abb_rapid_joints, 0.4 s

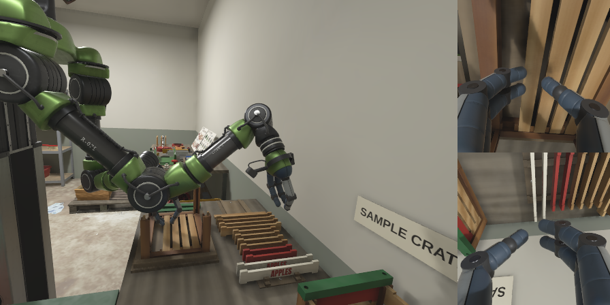R joints 5 40 91 -37 -105 -109, 700 -331 250, 29 4 -96, -3 100 4, 12, tips 0 -15 145, 12 14 146, -12 14 146. L joints -47 -3 121 -30 -87 -138, 390 -25 63, 3 -1 -100, 100 4 2, 18, tips 0 18 146, 12 -17 146, -12 -17 146. Torso joints 619. Base. Camera 393 -850 490, 26 95 -18, 97 -25 6
T_ROB_R: MoveAbsJ [5.1,39.6,91.2,-37.3,-105.5,-109.1], vmax, fine, tool0;
T_ROB_R: g_MoveTo 12.3;
T_ROB_R: Set_thumb [0.0,-15.3,145.2];
T_ROB_R: Set_index [11.5,14.1,146.2];
T_ROB_R: Set_middle [-11.5,14.1,146.2];
T_ROB_L: MoveAbsJ [-46.7,-3.3,120.8,-29.6,-87.3,-137.7], vmax, fine, tool0;
T_ROB_L: g_MoveTo 17.8;
T_ROB_L: Set_thumb [0.0,18.2,145.8];
T_ROB_L: Set_index [11.5,-16.7,146.3];
T_ROB_L: Set_middle [-11.5,-16.7,146.4];
Set_torso [619.4];
Set_base [0.0,0.0,0.0];

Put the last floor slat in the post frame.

T_ROB_R: MoveAbsJ [5.1,39.6,91.2,-37.3,-105.5,-109.0], vmax, fine, tool0;
T_ROB_R: g_MoveTo 12.9;
T_ROB_R: Set_thumb [0.0,-15.4,145.7];
T_ROB_R: Set_index [11.5,14.5,146.3];
T_ROB_R: Set_middle [-11.5,14.5,146.3];
T_ROB_L: MoveAbsJ [-33.6,5.2,120.8,-24.9,-95.2,-135.9], vmax, fine, tool0;
T_ROB_L: Set_thumb [0.0,18.5,145.3];
T_ROB_L: Set_index [11.5,-16.7,146.7];
T_ROB_L: Set_middle [-11.5,-16.7,146.7];
Set_base [0.1,0.0,0.0];
